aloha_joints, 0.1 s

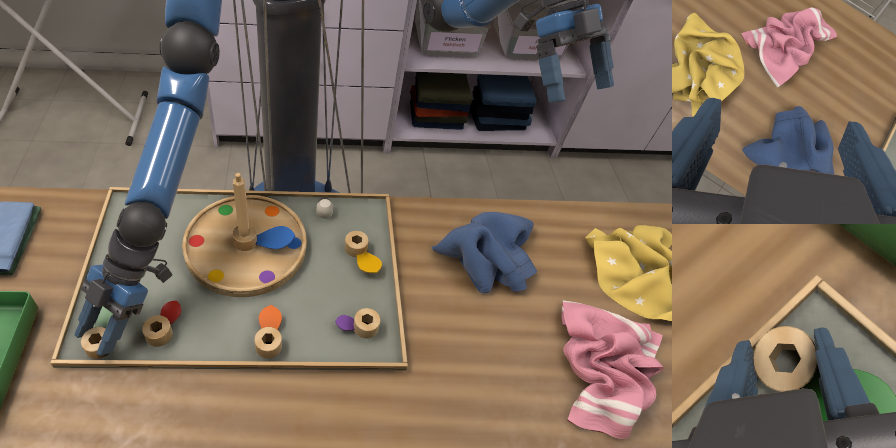R joints 37 27 41 -32 -31 45, 534 -631 39, 34 -59 -73, -87 -50 0, 46. L joints 1 19 122 0 -98 0, 613 220 395, 68 0 -73, 0 -100 0, 94. Torso joints 845. Base. Camera 1118 -499 927, -56 31 -76, 43 90 6
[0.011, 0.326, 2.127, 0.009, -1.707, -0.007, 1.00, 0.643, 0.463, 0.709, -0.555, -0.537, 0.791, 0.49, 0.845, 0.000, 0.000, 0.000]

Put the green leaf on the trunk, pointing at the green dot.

[0.011, 0.326, 2.126, 0.007, -1.707, -0.007, 1.00, 0.643, 0.466, 0.702, -0.558, -0.534, 0.794, 0.39, 0.845, 0.000, 0.000, 0.000]
